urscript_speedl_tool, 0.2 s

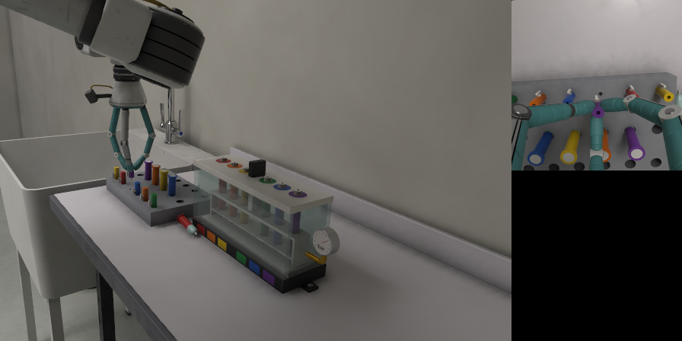R -282 317 981, 0 100 0, -7 0 100, 7, tips 0 -9 198, 10 6 199, -8 4 198. Base. Camera 411, 2 30 95, 100 -5 0

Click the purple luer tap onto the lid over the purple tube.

speedl(in_tool([-0.122, -0.115, -0.164, -0.01, 0.01, -0.01]), a=5)
rq_move(255)
set_thumb([0.000, 0.000, 0.000])
set_index([0.000, 0.000, 0.000])
set_middle([0.000, 0.000, 0.000])
set_base([0.000, 0.000, 0.00])
